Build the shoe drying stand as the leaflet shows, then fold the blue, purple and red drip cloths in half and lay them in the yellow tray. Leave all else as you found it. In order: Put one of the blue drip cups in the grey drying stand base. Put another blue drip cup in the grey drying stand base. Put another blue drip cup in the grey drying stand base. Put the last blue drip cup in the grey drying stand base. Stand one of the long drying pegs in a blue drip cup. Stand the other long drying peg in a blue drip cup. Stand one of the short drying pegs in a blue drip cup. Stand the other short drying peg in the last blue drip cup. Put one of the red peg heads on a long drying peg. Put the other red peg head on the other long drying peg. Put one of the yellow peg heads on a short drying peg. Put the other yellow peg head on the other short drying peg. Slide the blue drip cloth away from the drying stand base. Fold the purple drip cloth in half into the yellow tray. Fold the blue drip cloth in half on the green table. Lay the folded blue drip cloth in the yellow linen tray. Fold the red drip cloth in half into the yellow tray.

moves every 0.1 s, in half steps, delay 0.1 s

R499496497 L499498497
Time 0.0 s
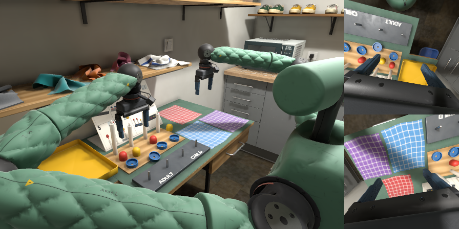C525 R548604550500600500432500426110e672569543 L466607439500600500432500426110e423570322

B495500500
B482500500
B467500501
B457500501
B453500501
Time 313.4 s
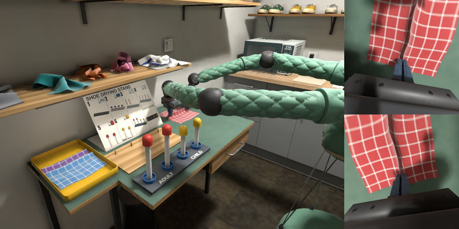C525 R527658620473596493426484565003e666570624 L500658590503596527574516434003e547582458

R512472491514500515500e504472500 L513474489514500515500
R517474487513500517500 L517474487514500515500
R520472486513500517500 L520472486514500515500
R519472488512500514500 L519472488514500515500
R517474487514500515500 L517474487514500515500
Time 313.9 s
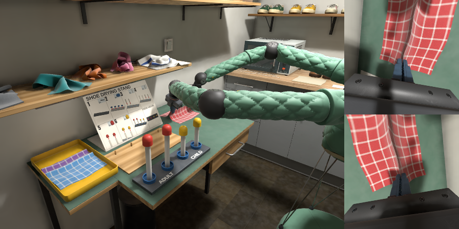C525 R531652617459591506430464562003e672556627 L504652587489591540570535438003e545579444

R518474485514500515500 L518474485512500514500
R523474481511500513500e506486501 L522472483512500512500
R529472478509500512500e513500513 L528472480512500512500
R533472475510500511500e513498510 L531472474510500511500
R535470472508500510500e509484501 L535472472508500510500
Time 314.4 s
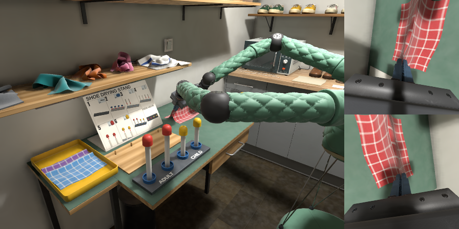C525 R536646612448584516436449557003e678544628 L509645582478584550564551443003e546577431

R533470471507500509500 L535472472507500509500
R536472470507500509500 L536472470507500509500e504494470
R538476471506500506500 L538474471506500506500
R540478472 L538476471502500504500
R541480471 L541478471500500500500
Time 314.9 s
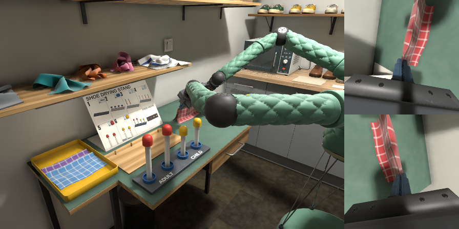C525 R545639604441578522440440553003e684535629 L518639574471578556560560447003e547575419

R542484469498500496500e504488498 L541482470498500496500
R543484467496500495500e504486498 L542484469496500495500
R542480469e505488499 L543482467
R543484470498500496500e508494502 L544484468495500497500
R543484470496500495500e507492500 L542482469496500495500
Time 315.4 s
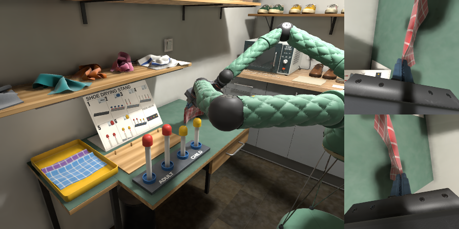C525 R555634596442579521439442554003e689528630 L529634565472579555561558446003e549573410

R542482469496500495500 L542482469496500495500
R543482467496500495500 L543482470496500495500
R543480467496500495500 L543482470496500495500
R542480472494500494500 L542480472494500494500e503490490
R544476477492500490500 L543474474492500490500
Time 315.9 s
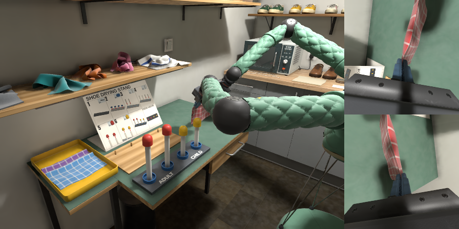C525 R566630587446582518437446556003e694523630 L539630557476582552563554444003e551572403

R543468481489500487500e515486502 L543466481489500487500
R543466481488500486500e517490503 L542468483488502486500
R541466482488500486500e518498508 L542466483487502487500
R541468482488500486500e518504513 L541466482487500487500
R540468484488500486500e515506514 L540466484488500486500
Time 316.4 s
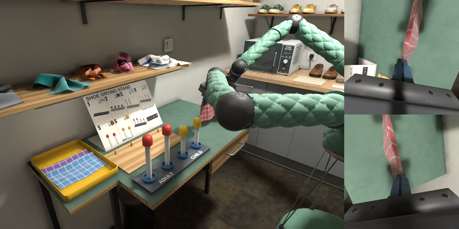C525 R578623581456589509432459561003e702517632 L551622551485589543568541439003e552567401

R536470486489500487500e512508512 L536470486489500487500
R531476486490500489500e507510511 L533476487490500489500
R525480489492500493500 L525480489492500493500
R520482493494500494500 L520482493494500494500
R515488495496500495500 L515488495496500495500
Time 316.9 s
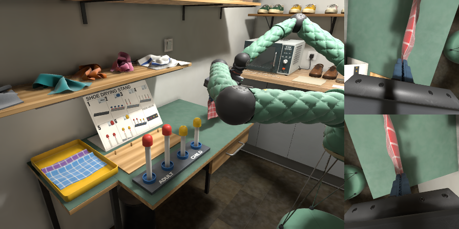C525 R586616578465594501428473564003e708516634 L559616547495594535572528436003e552563402

R509492496498500496500 L511490497498500496500
hold
hold
hold
hold
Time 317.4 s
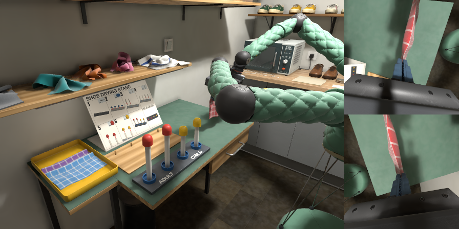C525 R588614577468595499427476564003e709516635 L561614546497594533573524436003e552562403

hold
R506498501
hold
hold
hold
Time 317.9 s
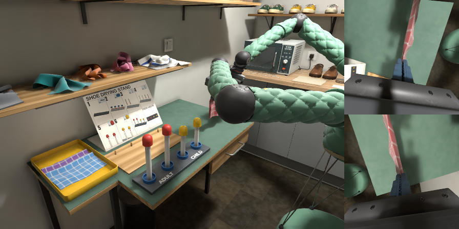C525 R588614577468595499427476564003e709516635 L561614546497594533573524436003e552562403

hold
R516484509497500498500 L515484506497500498500
R529468517494500494500 L528468516494500494500
R543454525493500491500 L542454527491500492500
R550448529492500490500 L550446529490500489500e492470558
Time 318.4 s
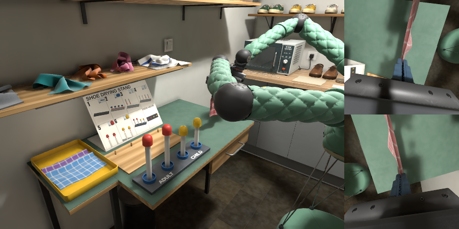C525 R590613578469595497427478565003e713517637 L563612547499595531573522435003e551561406

R550444529490500489500 L550442529490500489500e493468559
R550444529489500487500 L549444527490500489500e495470560
R548446528489500487500 L549446527491500488500e497472561
R547446527491500488500 L548446528491500488500
R541454524492500490500 L541452524492500490500
